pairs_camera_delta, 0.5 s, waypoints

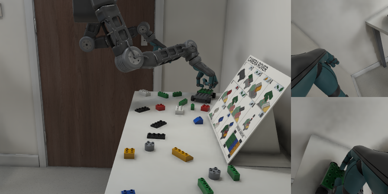R 306 -41 1546, -2 96 28, 89 14 -42, 14, tips 17 27 107, 17 68 110, 6 43 74, -10 40 66. L 92 -219 1873, -1 96 29, -100 1 -6, 96, tips 15 12 123, 21 -106 124, 4 -106 125, -13 -107 122. Base. Camera 449, 1 -96 -29

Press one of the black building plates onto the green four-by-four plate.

R: position x=-1 y=-16 z=-6 rotation rx=+0.0 ry=-0.5 rz=-0.1 grip=-2 thumb thumb_x=+0 thumb_y=+1 thumb_z=+0 index index_x=+0 index_y=-2 index_z=-2 middle middle_x=+0 middle_y=+0 middle_z=+0 ring ring_x=+0 ring_y=+0 ring_z=+0 | L: position x=+0 y=+1 z=+0 | base forward=+0 left=+0 turn_left=+0.0
